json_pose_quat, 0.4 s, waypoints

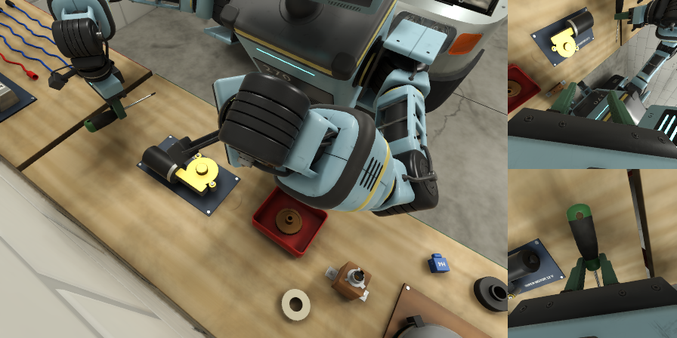R 490 -313 931, 0 0 -100, -17 -99 0, 26. L 487 64 1136, -38 -56 -73, -46 -57 68, 58. Base. Camera 725 272 1494, -45 -28 -85, -57 82 3
{"right": {"position": [0.490, -0.313, 0.931], "rotation": [0.002, 0.996, -0.084, -0.002], "gripper": 0.026}, "left": {"position": [0.487, 0.064, 1.136], "rotation": [0.351, 0.882, -0.299, -0.099], "gripper": 0.058}, "base": [0.000, 0.000, 0.000]}

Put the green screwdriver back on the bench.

{"right": {"position": [0.491, -0.314, 0.871], "rotation": [0.005, 0.996, -0.088, 0.000], "gripper": 0.000}}
